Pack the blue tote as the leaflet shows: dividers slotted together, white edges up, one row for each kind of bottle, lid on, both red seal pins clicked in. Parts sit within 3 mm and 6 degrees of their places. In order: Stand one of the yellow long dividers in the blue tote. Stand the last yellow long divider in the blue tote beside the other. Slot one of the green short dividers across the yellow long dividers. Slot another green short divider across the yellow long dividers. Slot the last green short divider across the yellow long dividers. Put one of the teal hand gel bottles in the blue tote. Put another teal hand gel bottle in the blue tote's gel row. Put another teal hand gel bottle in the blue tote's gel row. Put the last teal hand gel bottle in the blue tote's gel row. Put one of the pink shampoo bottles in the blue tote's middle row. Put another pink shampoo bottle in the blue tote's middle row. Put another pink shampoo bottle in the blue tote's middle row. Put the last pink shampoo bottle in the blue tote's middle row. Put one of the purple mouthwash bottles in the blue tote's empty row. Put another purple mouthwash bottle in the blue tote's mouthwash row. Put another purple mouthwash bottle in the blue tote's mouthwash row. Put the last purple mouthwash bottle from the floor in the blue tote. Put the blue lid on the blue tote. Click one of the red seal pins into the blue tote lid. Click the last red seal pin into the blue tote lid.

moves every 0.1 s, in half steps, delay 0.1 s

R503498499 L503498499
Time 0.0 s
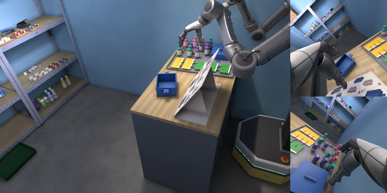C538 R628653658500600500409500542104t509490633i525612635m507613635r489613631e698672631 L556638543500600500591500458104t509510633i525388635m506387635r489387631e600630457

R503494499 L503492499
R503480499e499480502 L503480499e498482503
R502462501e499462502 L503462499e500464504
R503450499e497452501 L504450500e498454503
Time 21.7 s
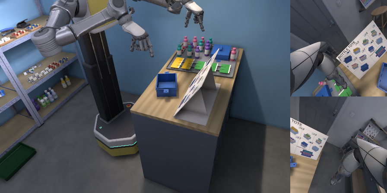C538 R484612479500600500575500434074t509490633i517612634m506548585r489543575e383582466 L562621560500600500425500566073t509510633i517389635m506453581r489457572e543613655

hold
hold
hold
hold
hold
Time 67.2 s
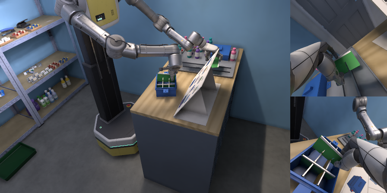C538 R525698543502600509503491600000t517540634i518560635m507548561r489547560e447619513 L604697587531595503413527540037t513486626i517414627m507452572r489455564e513650666

R490498494t500499499m500500513r500498505 L445476491503498479500t502477495i502522494
R490470494503506506500t499497499m499499519r500499505 L443476490503498479500t502476494i502523493m500499499r500500499
R492442498504516509500t500496501m499499519r500499506 L440472491501500478500t503475494i503524493
R495428501503526511500m499501511r501499506e485472457 L439468493501500478500t503474494m500500499r500499499
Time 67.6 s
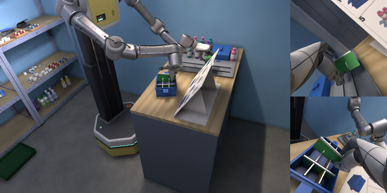C538 R525694541499600509507491599002t517538633i517566635m507546575r489546564e444618507 L594693585545589505417540540037t513486626i516414627m507452570r489455563e503655670

R494432503501532514500m500501503 L440470491501498478500t503473493i504525492m500500499
R496442502502534517500m500500499r500498504 L442474488503498479500t503472493i504526492r500500499e472514496
R501446498503534515500r500499502 L444476484503498479500t503471492i504527491m500500499e477512496
R501448498503534515500 L447478484501498478500t503471492i503528491m500500499r500500499
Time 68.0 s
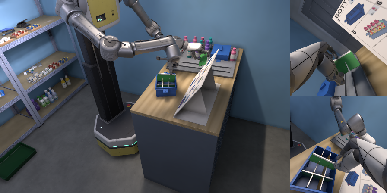C538 R524680542491599511531492595004t516536634i517565635m506547581r489544570e440611499 L582686584559581507424552540037t513485626i517414627m507452569r489454562e496659670

R499448497503534515500r500500501 L445478483501498478500t503471492
R498448499503534515500 L445476483503498479500t503471492
R499448502503534515500 L445474480503498479500t503471492m500500499r500499499
R504452500502534517500 L447474479503500479500t503470491
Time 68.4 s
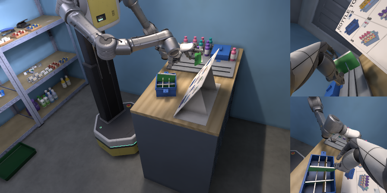C538 R525669542482597516555496584004t516536634i517565635m506547581r489543571e437606493 L572681580571570509433563539037t513485627i516414627m507452569r489454561e490662669

R512458503502534517500 L448476477503500479500t503470491
R519464506501534514500e513472498 L449478476501498478500t503471491
R525468509501534514500e519470504 L450478474501498478500t503471491
R531472511501534514500 L450476474503498479500t503471492
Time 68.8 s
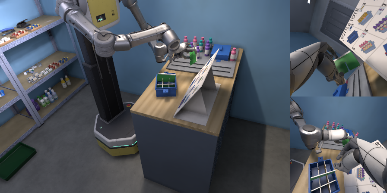C538 R528660543475594522574504567004t516536634i517565635m506547581r489543571e439600492 L561675575581558510444572540037t513485626i516414627m507452568r489453560e486664665

R537478512500534516500 L450476474503498479500t503471492
R540484514500534516500 L451476477503498479500t503471492e498506476
R546484517501534514500 L453478478502500480500t503470491
R545486514501534514500 L458480481501500482500t503470491
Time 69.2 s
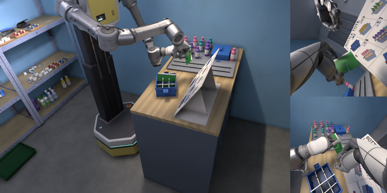C538 R537656546470591530588514546004t516536634i517565635m506547581r489543571e446596497 L551670569589544512455580541037t513485626i516414627m507452568r489453560e485665661

R542486515501534514500 L462480483500498484500t503471491
R535492515499530513500 L464482486502498485500t503471491
R527496513498528511500 L469486489503500488500t503471491
R515502511499522509500 L474488492502500489500t503471491
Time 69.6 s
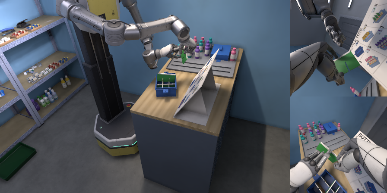C538 R546654549468587538594524524004t516536634i517565635m506547581r489543571e453593504 L544666566593533513465584541037t513485626i516414627m507452568r489453560e483666657

R504504509500516507500 L480488495501500491500t503471491
R499506506500512504500 L486492497t503471491
Lt503471491
L496498500t503471491
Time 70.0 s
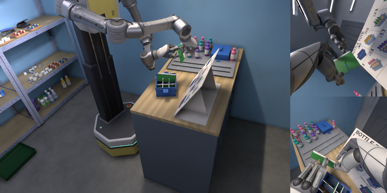C538 R548655551468585542595529514004t516536634i517565635m506547581r489543571e454593505 L541664565595529513469585542037t513485626i516414627m507452568r489453560e482666657

Lt503471491
Lt503471491
Lt503471491
Lt503471491
R495498501 Lt503471491
Lt503471491
R496498500 Lt503471491
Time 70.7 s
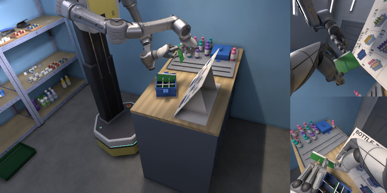C538 R547655551468585542595529514004t516536634i517565635m506547581r489543571e453593505 L541664565595529513469585542037t513485626i516414627m507452568r489453560e482666657

Lt503471491
Lt503471491
R496492500501498498500 Lt503471491
R496472500500492496500e507484500 Lt503471491
R496448502500482493500 Lt503471491
R498420503499472490500 Lt503471491
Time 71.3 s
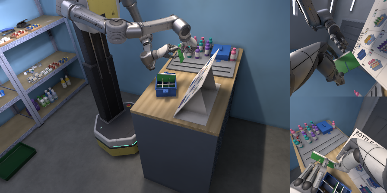C538 R547651551468586540595527518004t516536634i517565635m506547581r489543571e454590504 L541664565595529513469585542037t513485626i516414627m507452568r489453560e482666657

R496402502501466487500 Lt503471491
R496394502501464487500 Lt503471491
R495398501503464488500 Lt503471491
R489424498503462488500e512466511 Lt503471491
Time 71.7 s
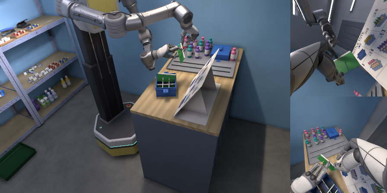C538 R547631551468589532590518540004t516536634i517565635m506547581r489543571e455581504 L541664565595529513469585542037t513485626i516414627m507452568r489453560e482666657

R483456493501462487500e508480507 Lt503471491
R476498486501462487500 Lt503471491
R468534479501464487500 Lt503471491
R463566476503464488500 Lt503471491
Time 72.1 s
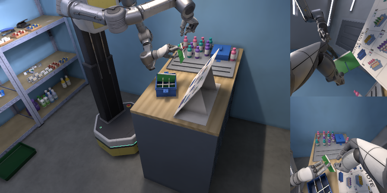C538 R544626549470592524576509564004t516536634i517565635m506547581r489543571e454581503 L541664565595529513469585542037t513485626i516414627m507452568r489453560e482667657

R458584476503462488500 Lt503471491
R454592480501462487500 Lt503471491
R452592484501464487500e481554496 Lt503471491
R451590488501464487500e482550499 Lt503471491
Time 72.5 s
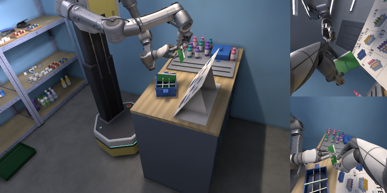C538 R536644543474595517556501583004t516536634i517565635m506547581r489543571e450594501 L541664565595529513469585542037t513485626i516414627m507452568r489453560e482666657

R451590493501464487500e482552503 Lt502471491
R449592496499464486500e481556505 Lt502471491
R450590499499464486500e483552509 Lt502471491
R456580500500466488500e486544513 Lt502471491
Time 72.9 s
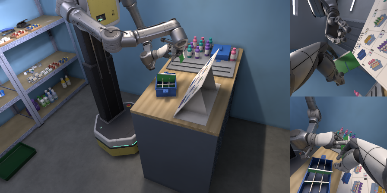C538 R526665542480597511532496595004t516536634i517565635m506547581r489543571e445606501 L541664565595529513469585542037t513485626i516414627m507452568r489453560e482666657

R463570500502472489500e495536513 Lt502471491
R474556501500478493500 Lt502471491
R483538502499484495500 Lt502471491
R490518501499492497500 Lt502471491
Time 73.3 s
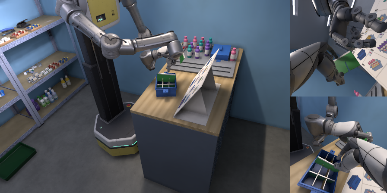C538 R519679541485599508512494599004t516536634i517565635m506547581r489543571e443612503 L540664565595529513469585542037t513485626i516414627m507452568r489453560e482666657

Lt502471491
R497498501 Lt502471491
Lt502471491
Lt502471491
Lt502471491
Lt502471491
R499498502 Lt502471491
Lt502471491
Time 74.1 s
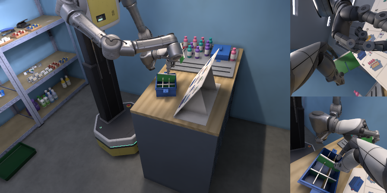C538 R519681541486599507510494599004t516536634i517565635m506547581r489543571e443612503 L540664565595529513469585542037t513485626i516414627m507452568r489453560e482666657

Lt502471491
Lt502471491
Lt502471491
R495506501 Lt502471491
R494520503 Lt502471491
R494530503 Lt502471491
